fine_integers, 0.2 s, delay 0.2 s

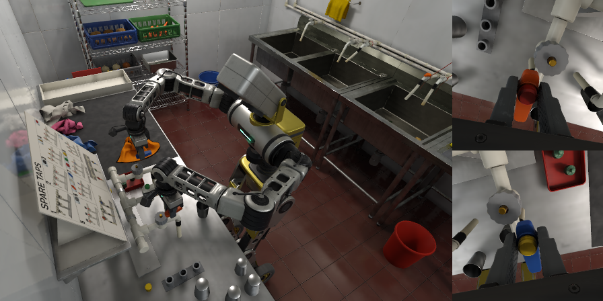R 474 -212 269, 0 0 -100, 0 -100 0, 24. L 473 104 269, 0 0 -100, 10 -100 0, 24. Base. Camera 643 662 1095, -41 -61 -68, -86 51 7
47370,-21220,26890,31412,18,2,2391,47261,10439,26920,-31371,-1554,56,2391,0,0,0

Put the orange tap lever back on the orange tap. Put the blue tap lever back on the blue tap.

50286,-18734,26852,31412,76,30,8,50168,8162,26898,-31390,-152,49,0,3,0,0
